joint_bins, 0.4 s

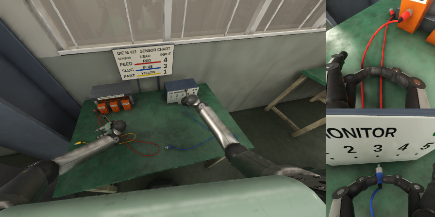R joints 25 20 -23 80 -16 -56 123, 732 -243 51, 66 -4 -75, 8 -99 13, 7, tips 0 -15 130, 23 103 128, 0 10 130, -23 104 128. L joints 31 38 -73 88 48 -88 148, 574 363 7, 42 63 -65, 74 -65 -15, 0, tips 0 9 129, 23 -78 145, 0 -3 131, -23 -94 136. Torso joints 767. Base. Camera 130 -8 718, 63 -6 -77, -9 -100 0

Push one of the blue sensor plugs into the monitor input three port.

137 124 126 115 130 132 124 0 128 128 128 128 128 128 128 128 128 128 128 128 128 128 128 128 128 128 128 0 128 128 128 128 128 128 128 128 128 128 128 128 128 128 128 128
